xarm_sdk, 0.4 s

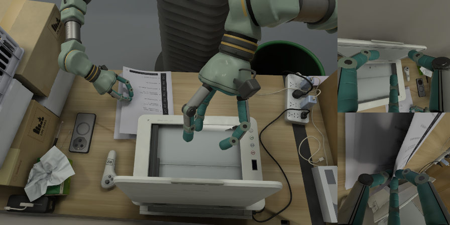R 568 -85 830, -7 68 -73, -26 69 67, 4, tips 0 -10 146, 9 6 146, -8 6 146. L 716 244 1232, 80 1 -60, 50 -58 64, 64, tips 0 40 147, 35 -20 146, -34 -20 146. Base. Camera 853 249 1667, -32 -18 -93, -41 91 -4
right.set_servo_cartesian([568.3, -84.8, 830.2, 137.5, 7.4, -166.1])
right.set_gripper_position(26)
right.move_thumb(0.0, -9.6, 146.4)
right.move_index(9.3, 5.9, 145.5)
right.move_middle(-8.3, 5.6, 145.5)
left.set_servo_cartesian([715.6, 244.0, 1232.2, 133.1, -28.1, 67.1])
left.set_gripper_position(382)
left.move_thumb(0.0, 40.0, 146.6)
left.move_index(34.5, -20.1, 146.2)
left.move_middle(-34.4, -20.1, 146.3)
base.move(0.0, 0.0, 0.0)

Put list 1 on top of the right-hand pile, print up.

right.set_servo_cartesian([578.2, -106.6, 779.4, 137.6, 7.3, -166.1])
right.set_gripper_position(9)
right.move_thumb(0.0, -7.8, 145.6)
right.move_index(8.3, 4.7, 144.8)
right.move_middle(-8.2, 4.7, 144.9)
left.set_servo_cartesian([715.7, 244.1, 1232.2, 133.1, -28.0, 67.1])
left.set_gripper_position(381)
left.move_index(34.6, -20.0, 145.8)
left.move_middle(-34.0, -20.0, 146.7)
base.move(-0.1, 0.1, 0.0)
